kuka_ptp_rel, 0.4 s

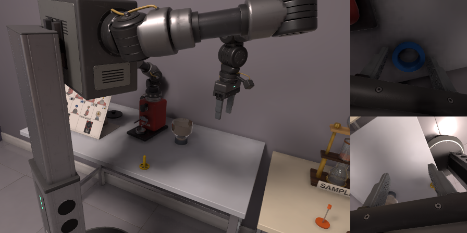R joints 112 51 -118 132 -73 3 68, 401 -330 347, 0 0 -100, -98 -17 0, 67. L joints 62 16 -111 21 -54 15 99, 594 373 21, 0 0 -100, 10 100 0, 69. Torso joints 909. Base. Camera -289 -832 703, 61 67 -42, 76 -65 6

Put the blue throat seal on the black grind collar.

R: PTP_REL {A1 -0.01, A2 -0.04, A3 0.00, A4 -0.05, A5 0.00, A6 0.01, A7 -0.01}
L: PTP_REL {A1 -0.06, A2 -0.29, A3 -0.54, A4 -0.63, A5 0.12, A6 0.69, A7 0.01}
L: GRIP(44.5)
